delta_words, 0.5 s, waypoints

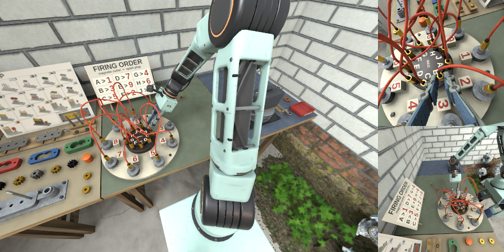R -188 503 444, -56 79 -24, -38 1 93, 16. Base. Camera 587, 0 76 65, 100 0 0

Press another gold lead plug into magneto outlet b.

R up 1 near 1 tipaway 0 open 15 B500500500
